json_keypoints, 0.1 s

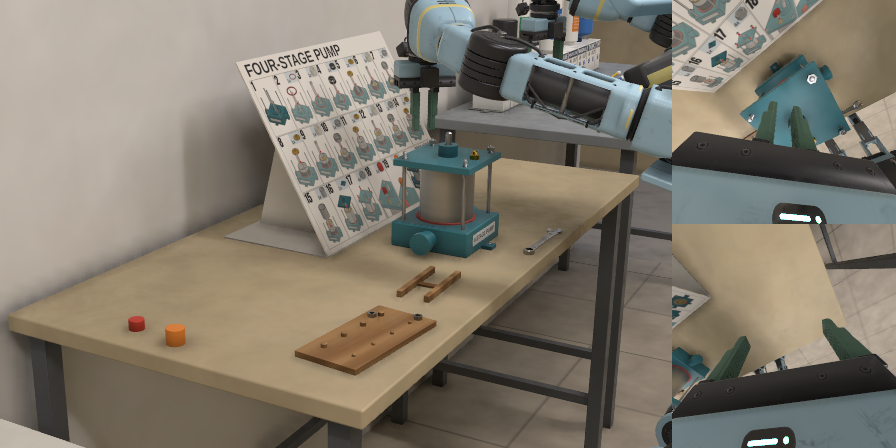R 553 -476 261, -1 0 -100, -35 -94 0, 101. L 606 66 227, 0 0 -100, -76 -65 0, 20. Base. Camera -204 1847 638, 47 -83 -30, -87 -49 0
{"right": {"points": [554.4, -476.0, 381.3, 574.5, -419.1, 261.1, 532.4, -533.1, 261.5]}, "left": {"points": [606.5, 65.4, 347.3, 590.9, 53.0, 227.3, 621.3, 78.9, 227.3]}, "base": [0.0, 0.0, 0.000]}

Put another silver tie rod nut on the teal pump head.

{"right": {"points": [554.5, -475.3, 381.5, 574.6, -418.6, 261.2, 532.5, -532.6, 261.8]}, "left": {"points": [593.1, 123.8, 357.0, 576.3, 112.1, 237.1, 608.2, 136.1, 236.9]}, "base": [0.1, 0.0, 0.000]}
